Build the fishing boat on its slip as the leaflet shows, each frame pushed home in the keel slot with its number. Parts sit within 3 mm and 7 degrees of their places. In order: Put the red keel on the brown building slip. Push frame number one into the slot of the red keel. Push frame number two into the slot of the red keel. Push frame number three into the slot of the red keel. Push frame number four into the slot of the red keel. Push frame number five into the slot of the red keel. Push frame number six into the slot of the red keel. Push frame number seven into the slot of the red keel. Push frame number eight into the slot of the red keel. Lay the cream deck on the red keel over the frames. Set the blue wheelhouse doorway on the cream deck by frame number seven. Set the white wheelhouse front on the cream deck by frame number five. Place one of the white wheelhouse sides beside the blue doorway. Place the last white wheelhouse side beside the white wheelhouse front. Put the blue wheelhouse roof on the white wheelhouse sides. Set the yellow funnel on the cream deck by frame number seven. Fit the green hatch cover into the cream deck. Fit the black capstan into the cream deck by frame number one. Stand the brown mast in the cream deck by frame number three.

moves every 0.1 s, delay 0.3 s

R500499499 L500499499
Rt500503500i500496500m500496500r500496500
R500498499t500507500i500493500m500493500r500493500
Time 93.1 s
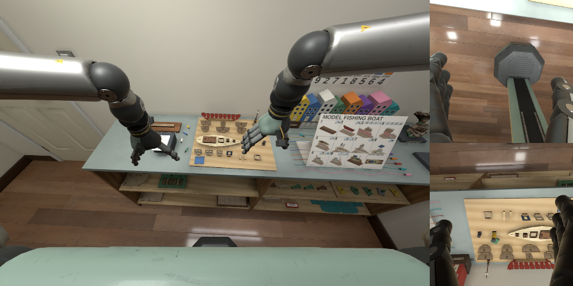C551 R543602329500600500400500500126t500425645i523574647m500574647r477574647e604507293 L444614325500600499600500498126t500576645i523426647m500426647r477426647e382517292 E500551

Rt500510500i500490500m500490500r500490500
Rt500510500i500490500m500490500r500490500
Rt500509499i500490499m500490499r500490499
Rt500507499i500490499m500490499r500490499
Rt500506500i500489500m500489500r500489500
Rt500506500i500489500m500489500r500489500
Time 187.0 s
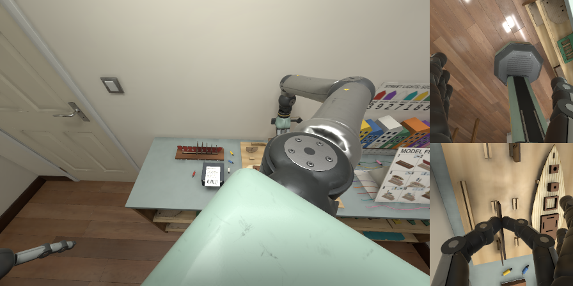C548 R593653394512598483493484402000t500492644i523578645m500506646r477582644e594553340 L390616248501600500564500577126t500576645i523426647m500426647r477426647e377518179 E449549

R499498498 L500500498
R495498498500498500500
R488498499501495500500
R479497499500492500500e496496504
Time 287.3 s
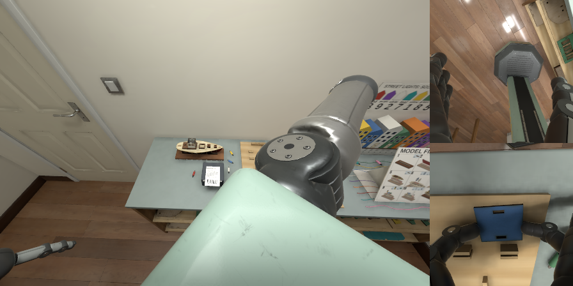C548 R551688322499600500400499499047t500465632i523593637m500530631r477595636e594552340 L390616248500600500564500577126t500576645i523426647m500426647r477426647e377518179 E449549

R500497499i500497502r500495503
R500495499i500496502r500496502
R501493499e500495499
R501492499i500498501r500497501
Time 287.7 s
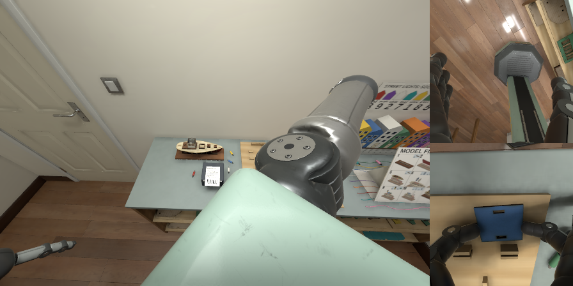C548 R551688322499600500400499499047t500465631i523590639m500530631r477590639e594552340 L390616248500600500564500577126t500576645i523426647m500426647r477426647e377518179 E449549

R500491499t500504498i500496502r500496502
R500488499
R500484499
R498481500500497500500
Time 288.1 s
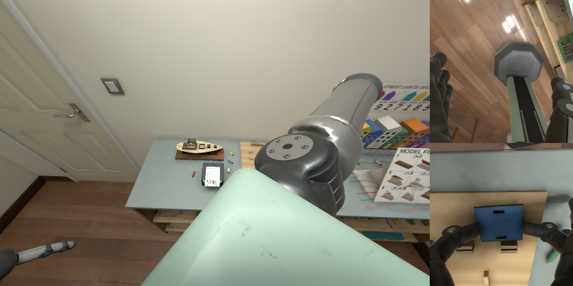C548 R552686322499600500400499499047t500465631i523586641m500530631r477585642e595551339 L390616248500600500564500577126t500576645i523426647m500426647r477426647e377518179 E449549

R496479503500494500500
R493478506500491500500
R489477508500488500500
R487477510500486499500
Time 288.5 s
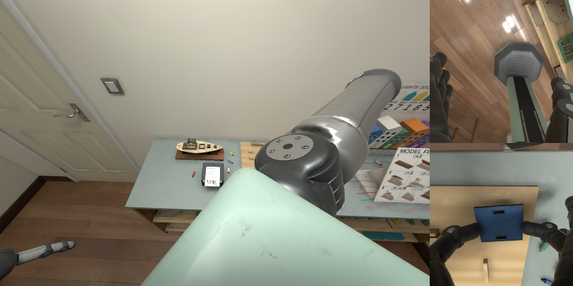C548 R551679323499600500400499496047t500465631i523583643m500530631r477582643e598546335 L390616248500600500564500577126t500576645i523426647m500426647r477426647e377518179 E449549

R486478511500484499500
R485478513500483500500
R483478514500482500500
R482480514500481500500
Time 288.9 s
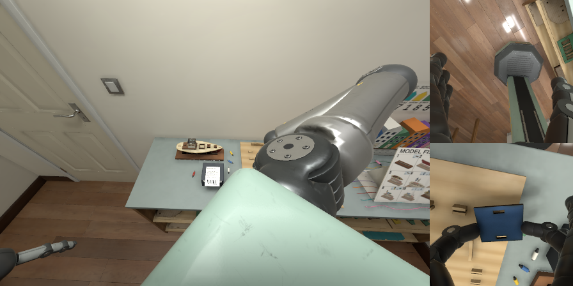C548 R547670326499600499402499480047t500465631i523583643m500530631r477582643e600543332 L390616248500600500564500577126t500576645i523426647m500426647r477426647e377518180 E449549

R482482514500481500500
R481483515501482500500
R480484515501482500500
R480486514500481500500
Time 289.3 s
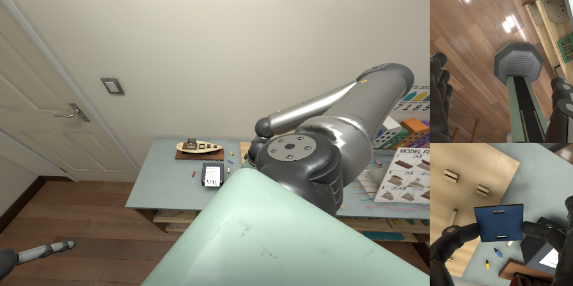C548 R539661333499600499411498454047t500465631i523583643m500530631r477582643e599543333 L390616248500600500564500577126t500576645i523426647m500426647r477426647e377518179 E449549

R481488514500481499500
R480490514500481500500
R480491514500482500500
R481493513500482500500
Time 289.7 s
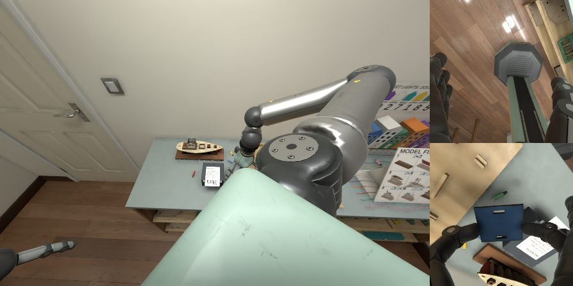C548 R531654340499600499428498431047t500465631i523583643m500530631r477582643e596545337 L390616248500600500564500577126t500576645i523426647m500426647r477426647e377518179 E449549

R481494513500482500500
R482496513501482500500
R482497512501481500500
R482498511500481499500
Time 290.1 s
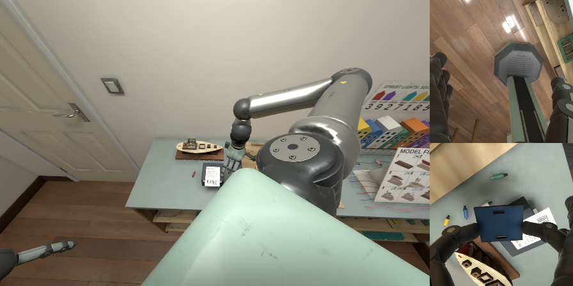C548 R522651346499600498450498413047t500465631i523583643m500530631r477582643e590549343 L390616248500600500564500577126t500576645i523426647m500426647r477426647e377518179 E449549

R481498512500481500500
R482499513500482500500
R483499513501482500500
R482499512501481500500
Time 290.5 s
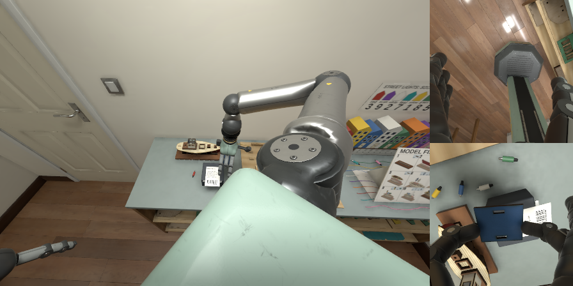C548 R513649353500600498480498402047t500465631i523583643m500530631r477582643e583553349 L390616248500600500564500577126t500576645i523426647m500426647r477426647e377518179 E449549

R482500512500481500500
R482500512500482500500
R482500512501482500500
R482500513501482500500e479503510
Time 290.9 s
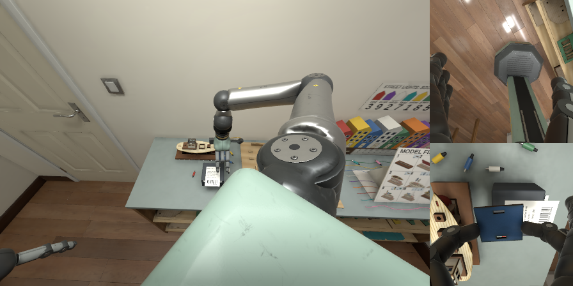C548 R505650359500600499509499400047t500465631i523583643m500530631r477582643e576557353 L390616248500600500564500577126t500576645i523426647m500426647r477426647e377518179 E449549

R482499513500481500500
R481498514500481500500
R481500513500482500500e479499508
R481500513501482500500e478494508
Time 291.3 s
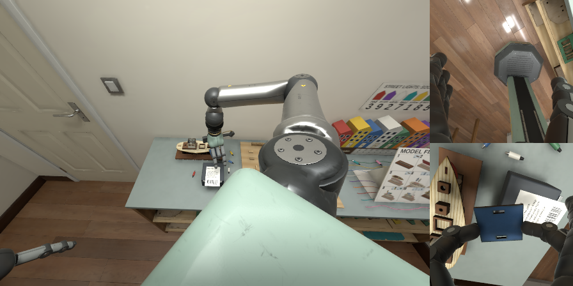C548 R497649365501600499536499407047t500465631i523583643m500530631r477582643e568559357 L390616248500600500564500577126t500576645i523426647m500426647r477426647e377518179 E449549

R480499514501482500500e476491508
R480499514500481500500e476489507
R480499514500481500500e473489507
R480499514500482500500e474491505
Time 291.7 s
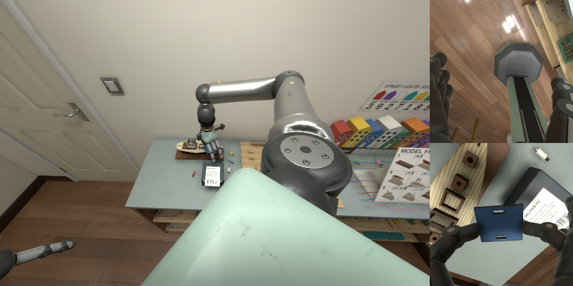C548 R489650371501600499561499421047t500465631i523583643m500530631r477582643e559558361 L390615248500600500564500577126t500576645i523426647m500426647r477426647e377518179 E449549

R481499514501482500500
R481500514501481501500
R482500514500481500500e474493503
R483500513500482500500e474492503
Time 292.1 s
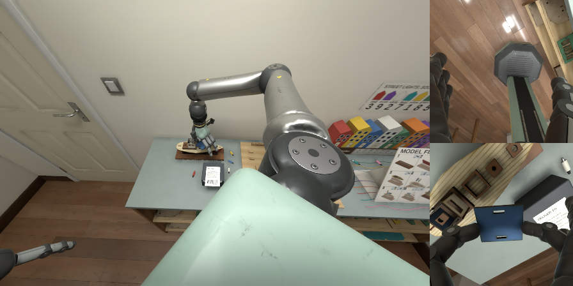C548 R480650378502600499581498441047t500465631i523583643m500530631r477582643e548554364 L391616248500600500564500577126t500576645i523426647m500426647r477426647e378518179 E449549

R482500513501482501500
R484502511500483500500
R486502510500484500500
R488502509501486500500
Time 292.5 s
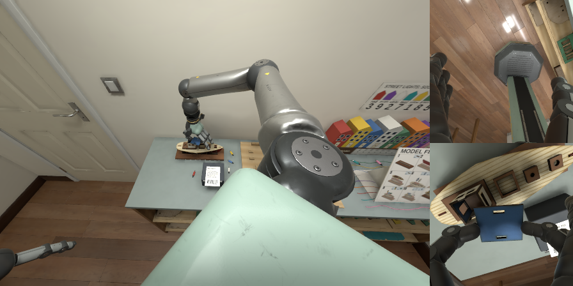C548 R472650385501600499594498466047t500465631i523583643m500530631r477582643e538551365 L391616247500600500564500577126t500576645i523426647m500426647r477426647e378518179 E449549

R491503507501488500500
R493503504500491500500
R496502503500495500500
hold
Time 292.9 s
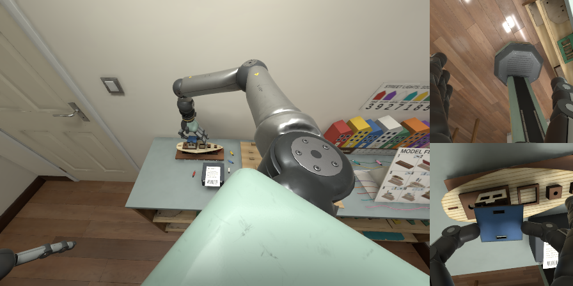C548 R466652389502600500599498489047t500465631i523583643m500530631r477582643e530551365 L391616247500600500564500577126t500576645i523426647m500426647r477426647e378518179 E449549

R500500499501499501500
hold
R501499499500500500500
hold
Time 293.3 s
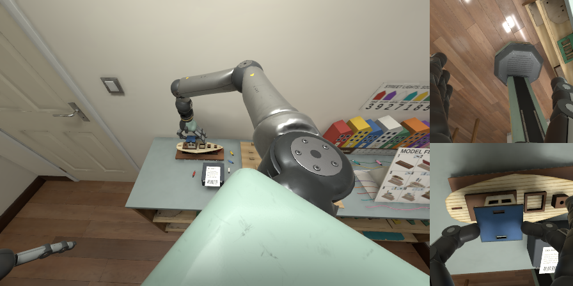C548 R464653391502600500600498496047t500465631i523583643m500530631r477582643e526552365 L391616247500600500564500577126t500576645i523426647m500426647r477426647e378518179 E449549

hold
R502500498500500501500
R503502498500500502500
R502503499500500502500
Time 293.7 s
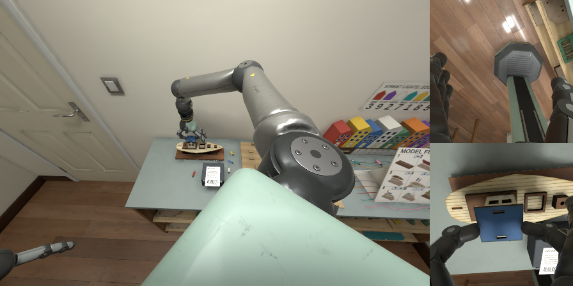C548 R464653391502600500600498496047t500465631i523583643m500530631r477582643e527552365 L391616247500600500564500577126t500576645i523426647m500426647r477426647e378518179 E449549

R501503499
R501503499
R501504499
hold
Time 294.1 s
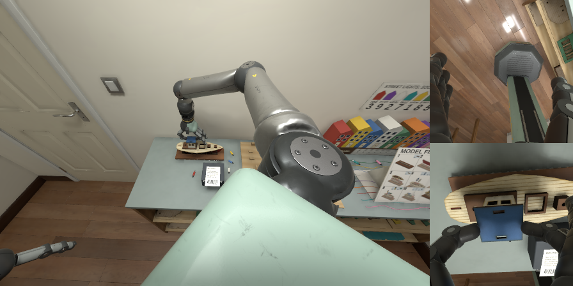C548 R465654391499600500600501496047t500465631i523583643m500530631r477582643e528552365 L391616247500600500564500577126t500576645i523426647m500426647r477426647e378518179 E449549

hold
R500499499
hold
hold
